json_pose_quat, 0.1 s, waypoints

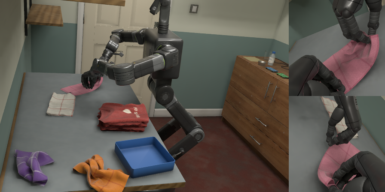R 349 -128 62, 3 2 -100, 77 64 4, 0, tips 17 42 122, 21 57 125, 4 56 125, -12 53 122, -28 54 110. L 414 -10 44, -5 -12 -99, -50 86 -8, 0, tips 15 -42 124, 21 -51 126, 4 -50 125, -13 -51 122, -27 -53 110. Base. Camera 586 1742 784, -26 -88 -40, -96 23 13
{"right": {"position": [0.349, -0.128, 0.062], "rotation": [0.007, 0.424, 0.905, 0.017], "gripper": 0.000, "thumb": [0.017, 0.042, 0.122], "index": [0.021, 0.057, 0.125], "middle": [0.004, 0.056, 0.125], "ring": [-0.012, 0.053, 0.122], "little": [-0.028, 0.054, 0.110]}, "left": {"position": [0.414, -0.010, 0.044], "rotation": [0.038, 0.256, -0.965, 0.052], "gripper": 0.000, "thumb": [0.015, -0.042, 0.124], "index": [0.021, -0.051, 0.126], "middle": [0.004, -0.050, 0.125], "ring": [-0.013, -0.051, 0.122], "little": [-0.027, -0.053, 0.110]}, "base": [0.000, 0.000, 0.000]}

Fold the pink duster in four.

{"right": {"position": [0.350, -0.126, 0.063], "rotation": [0.006, 0.425, 0.905, 0.015], "thumb": [0.016, 0.048, 0.120], "index": [0.020, 0.051, 0.123], "middle": [0.004, 0.053, 0.124], "ring": [-0.012, 0.054, 0.122]}, "left": {"position": [0.415, -0.008, 0.043], "thumb": [0.016, -0.045, 0.123], "index": [0.020, -0.048, 0.125], "middle": [0.005, -0.048, 0.125]}}
